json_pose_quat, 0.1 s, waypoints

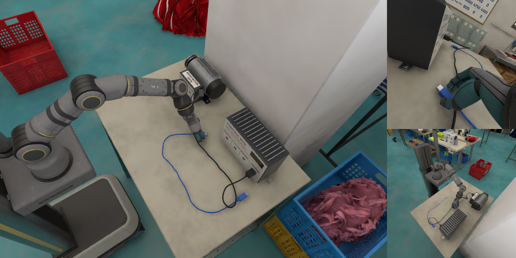R 597 -205 16, 31 -12 -94, -36 -93 0, 26, tips 13 21 105, 18 59 106, 3 59 106. Base. Camera 227 -634 925, 33 43 -84, 82 -57 3
{"arm": {"position": [0.597, -0.205, 0.016], "rotation": [0.032, 0.970, -0.179, 0.163], "gripper": 0.026, "thumb": [0.013, 0.021, 0.105], "index": [0.018, 0.059, 0.106], "middle": [0.003, 0.059, 0.106]}, "base": [0.000, 0.000, 0.000]}

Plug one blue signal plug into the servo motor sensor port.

{"arm": {"position": [0.598, -0.204, 0.015], "rotation": [0.031, 0.969, -0.181, 0.164], "gripper": 0.013, "thumb": [0.013, 0.026, 0.105], "index": [0.018, 0.052, 0.106], "middle": [0.004, 0.051, 0.106]}, "base": [0.000, 0.001, 0.000]}
